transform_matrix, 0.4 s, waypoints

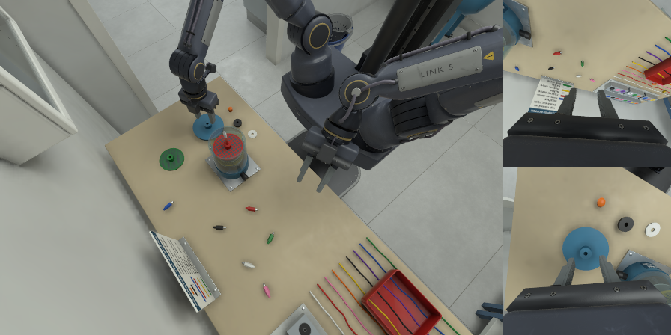R 463 -248 73, 0 0 -100, -48 88 0, 46. L 401 165 207, 60 23 -77, -36 93 0, 41. Base. Camera 619 238 746, -22 -33 -92, -79 62 -3
right matrix: -0.879 -0.477 0.002 0.463 -0.477 0.879 0.001 -0.248 -0.003 0.000 -1.000 0.073; gripper: 0.046
left matrix: -0.716 -0.363 0.596 0.401 -0.279 0.932 0.231 0.165 -0.639 -0.001 -0.769 0.207; gripper: 0.041
base: 0.000 0.000 0.000

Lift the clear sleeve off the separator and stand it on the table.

right matrix: -0.879 -0.477 0.001 0.466 -0.477 0.879 0.001 -0.223 -0.002 0.000 -1.000 0.166; gripper: 0.019
left matrix: -0.716 -0.362 0.596 0.401 -0.280 0.932 0.230 0.165 -0.639 -0.002 -0.769 0.207
